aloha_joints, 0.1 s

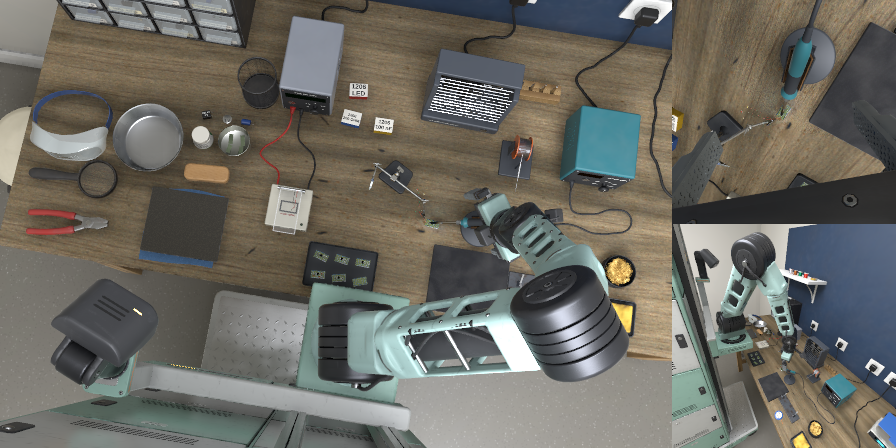R joints 81 31 37 139 -15 13 18, 485 -337 1015, 22 14 -97, -76 -60 -26, 110. Torso joints 801. Camera 213 -73 2300, 17 1 -99, 16 -99 2
[1.412, 0.544, 0.644, 2.423, -0.258, 0.228, 0.312, 1.00, 0.801]

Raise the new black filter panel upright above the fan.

[1.684, 0.637, 0.741, 2.434, -0.225, 0.192, 0.219, 1.00, 0.801]
